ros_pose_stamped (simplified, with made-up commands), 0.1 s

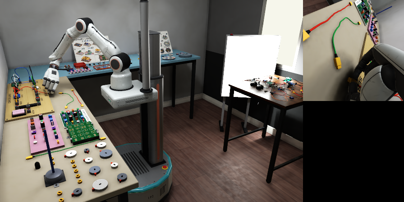R 516 -328 857, 43 3 -90, 3 100 5, 1, tips 24 51 154, 26 82 156, 9 64 89, -15 61 80, -32 59 72. Base. Camera 606 1560 1516, -41 -82 -39, -89 45 -2
pose: {position: {x: 0.5157, y: -0.3278, z: 0.8569}, orientation: {x: 0.021, y: 0.975, z: 0.022, w: 0.220}}
gripper: {position: 0.0008}
thumb: {thumb_x: 0.0238, thumb_y: 0.0510, thumb_z: 0.1542}
index: {index_x: 0.0256, index_y: 0.0824, index_z: 0.1562}
middle: {middle_x: 0.0091, middle_y: 0.0637, middle_z: 0.0890}
ring: {ring_x: -0.0145, ring_y: 0.0611, ring_z: 0.0797}
little: {little_x: -0.0316, little_y: 0.0594, little_z: 0.0724}
base: {forward: 0.0000, left: 0.0000, turn_left: 0.000}

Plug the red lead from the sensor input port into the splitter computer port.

pose: {position: {x: 0.5218, y: -0.3273, z: 0.8512}, orientation: {x: 0.017, y: 0.987, z: 0.019, w: 0.160}}
gripper: {position: 0.0010}
thumb: {thumb_x: 0.0248, thumb_y: 0.0500, thumb_z: 0.1542}
index: {index_x: 0.0256, index_y: 0.0834, index_z: 0.1562}
middle: {middle_x: 0.0091, middle_y: 0.0638, middle_z: 0.0889}
ring: {ring_x: -0.0147, ring_y: 0.0598, ring_z: 0.0800}
little: {little_x: -0.0316, little_y: 0.0594, little_z: 0.0734}
base: {forward: 0.0001, left: 0.0002, turn_left: 0.000}
